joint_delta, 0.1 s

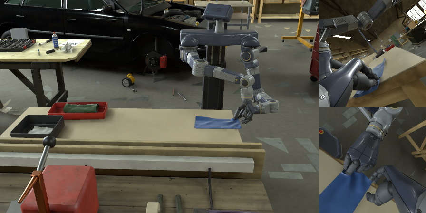R joints -16 89 -96 39 92 -80 -37, 537 88 880, 8 -55 -83, 1 83 -55, 36, tips 15 22 124, 24 72 125, 7 72 125, -10 40 66, -22 39 59. L joints 52 20 -47 83 95 -87 -83, 444 87 840, 12 -69 -72, -12 71 -70, 0, tips 14 -40 125, 24 -47 124, 7 -49 127, -10 -43 56, -22 -42 50. Torso joints 525. Base. Camera 2217 -292 1744, -90 -5 -43, -5 100 -1

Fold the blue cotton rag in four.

R463488496452493497485499t500500500i500500500m500500500r500500500l500500500 Lt503484495i497505498m499509495r500501500l501500500 B500500500
